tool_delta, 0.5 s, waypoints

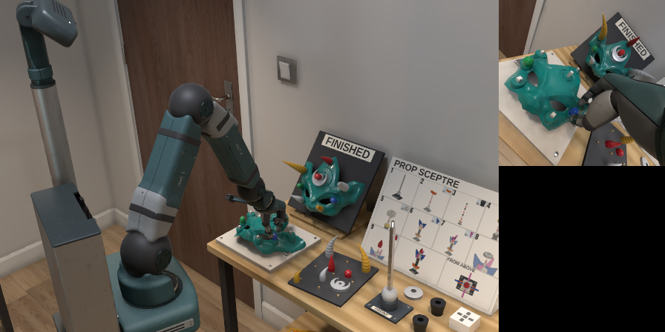R 12 1037 1595, 0 100 0, 61 0 79, 13, tips 15 28 124, 15 67 125, 7 44 73. Base. Camera 1906, -3 46 89, 100 6 0

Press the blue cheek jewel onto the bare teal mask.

R500500512500500500488t501516497i502487497m500500498 B500500500
